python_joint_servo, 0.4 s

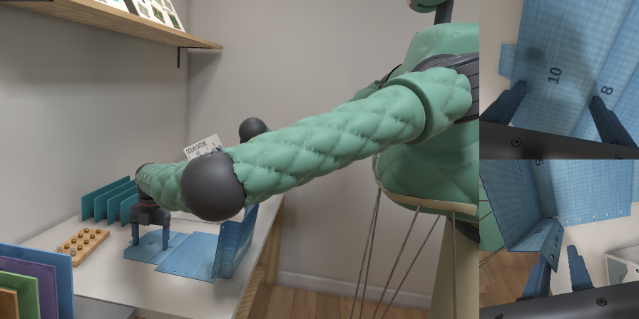R joints 52 30 -70 126 60 -107 -5, 549 -7 153, 3 0 -100, 100 -1 3, 22. L joints 68 35 -89 89 71 -78 -34, 812 135 14, 0 0 -100, -100 0 0, 84. Torso joints 770. Base. Camera 358 1085 517, 19 -96 -22, -98 -21 5
right.servo_j([0.916, 0.532, -1.220, 2.197, 1.054, -1.859, -0.083])
right.gripper.move(0.022)
left.servo_j([1.183, 0.602, -1.556, 1.548, 1.247, -1.355, -0.596])
left.gripper.move(0.084)
torso.move(0.770)
base.move(0.000, 0.000, 0.000)

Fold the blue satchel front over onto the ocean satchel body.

right.servo_j([1.089, 0.538, -1.347, 2.252, 1.189, -1.792, 0.067])
right.gripper.move(0.037)
left.servo_j([1.180, 0.601, -1.558, 1.544, 1.245, -1.350, -0.599])
left.gripper.move(0.085)
